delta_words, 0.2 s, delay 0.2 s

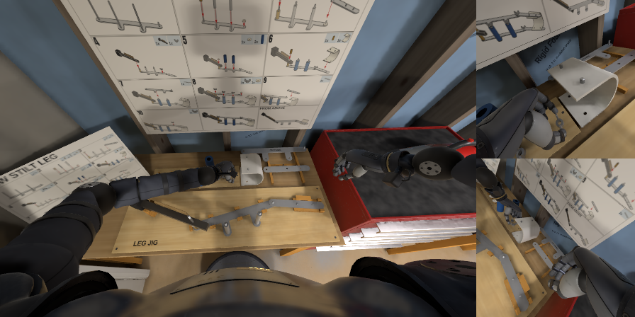R 348 470 277, -9 100 -1, -47 -3 88, 3, tips 15 38 125, 21 56 125, 4 56 125, -13 57 122, -28 58 109. L -25 683 394, 34 94 -1, -15 4 -99, 21, tips 15 -21 124, 15 -70 125, 6 -44 65, -9 -41 57, -21 -40 52. Base. Camera 721, 0 81 59, 100 0 0

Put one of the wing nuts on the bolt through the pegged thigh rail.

R right 0 close 1t500500500m500500500r500500500l500500500 L right 28 up 13 near 88 cw 7 close 14t501489498i501511498m500499498r499499499l500499499 B500500500
